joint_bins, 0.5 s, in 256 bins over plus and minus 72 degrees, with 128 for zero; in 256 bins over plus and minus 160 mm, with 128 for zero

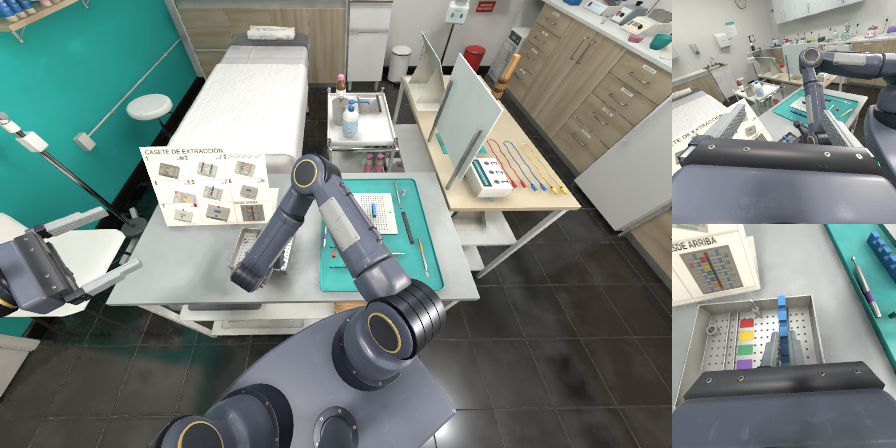R joints -3 79 30 104 61 -88 147, 495 -69 48, 60 -44 -67, -59 -80 0, 11. L joints 11 8 -14 110 63 85 40, 413 175 436, 25 -96 -16, -94 -20 -27, 110. Torso joints 584. Base. Head -32 55. Camera 34 -37 787, 49 -30 -82, -52 -85 0

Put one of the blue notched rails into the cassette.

128 132 126 125 125 129 130 1 128 128 128 128 128 128 128 255 128 128 128 128 128 128
